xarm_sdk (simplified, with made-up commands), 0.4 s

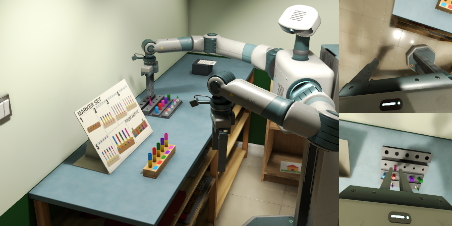R 673 -527 906, 0 0 -100, -39 -92 0, 22. L 446 452 1082, 0 0 -100, 0 -100 0, 128. Base. Camera 655 1699 1836, -3 -90 -43, -100 4 0
right.set_servo_cartesian([672.8, -526.9, 905.8, -180.0, 0.2, -23.0])
right.set_gripper_position(149)
left.set_servo_cartesian([445.5, 452.1, 1082.1, 179.9, 0.1, 0.0])
left.set_gripper_position(850)
base.move(0.0, 0.0, 0.0)

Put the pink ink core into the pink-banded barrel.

right.set_servo_cartesian([673.0, -525.0, 905.8, -179.9, 0.2, -23.0])
left.set_servo_cartesian([445.4, 452.0, 1082.1, 179.9, 0.0, 0.0])
